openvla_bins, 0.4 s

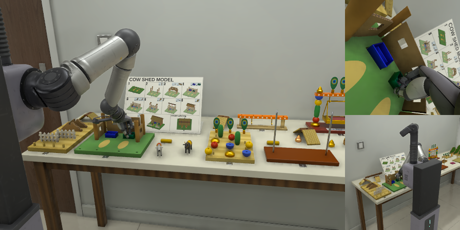R -202 91 1273, 25 91 32, 20 -38 91, 0, tips 13 32 105, 20 44 106, 6 44 105, -8 35 51. Base. Camera 1296, -3 -95 -32

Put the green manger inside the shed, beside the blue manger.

128 128 126 128 128 128 21 128 121 129 129 133 129 128 134 129 128 128 128 128 128 128
